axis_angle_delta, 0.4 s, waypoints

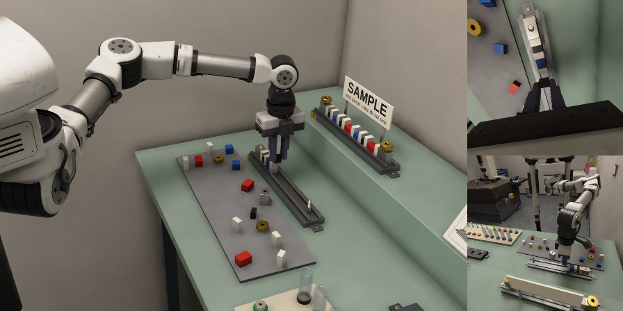R 841 -14 80, 1 0 -100, 94 -35 1, 19. Base. Camera 5 -752 751, 58 63 -52, 74 -67 1

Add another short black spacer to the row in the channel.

position: 0.0 0.2 -1.2; rotation: -0.12 -0.79 0.61 0.1; gripper: 1.1
base: 0.0 0.0 0.0
